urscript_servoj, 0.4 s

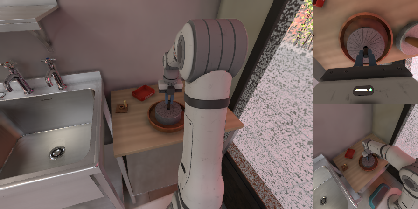R joints 14 17 105 0 57 1, 531 -119 919, 0 0 -100, -26 -97 0, 14. Torso joints 370. Base. Camera 3 124 1409, 71 -24 -66, -31 -95 0
servoj([0.2475, 0.3012, 1.8409, 0.0018, 1.0033, 0.0155])
rq_move(223)
set_torso([0.370])
set_base([0.000, 0.000, 0.0000])

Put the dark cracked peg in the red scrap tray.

servoj([0.2465, 0.2909, 1.8229, 0.0015, 1.0341, 0.0165])
rq_move(255)
